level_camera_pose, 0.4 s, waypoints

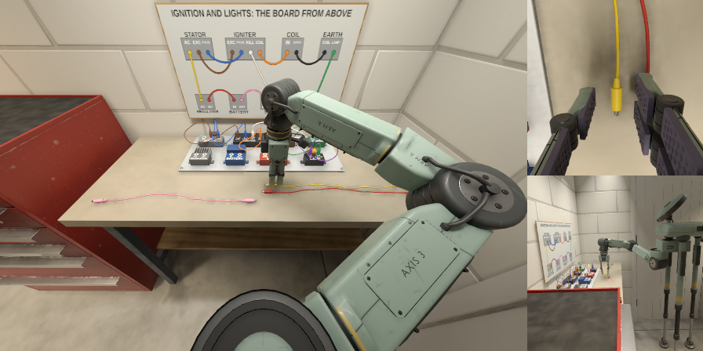R 39 389 417, 0 100 0, -1 0 -100, 35. Base. Head 0 43. Camera 439, 0 68 73, 100 0 0
R510597354500600500499500400035 B500500500 E500500

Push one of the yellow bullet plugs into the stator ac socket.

R510605354500600500499500400022
